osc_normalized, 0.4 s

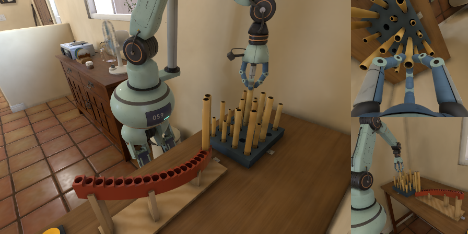R 399 215 216, 0 0 -100, -46 89 0, 14, tips 0 -17 146, 12 7 145, -12 7 145. Base. Camera 780 -421 520, -69 50 -52, 62 79 -7

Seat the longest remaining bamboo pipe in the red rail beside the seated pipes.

[-0.037, -0.028, 0.410, 0.000, 0.000, 0.000, 1.00, 0.000, 0.000, 0.000, 0.000, 0.000, 0.000, 0.000, 0.000, 0.000, 0.000, 0.000, 0.000]
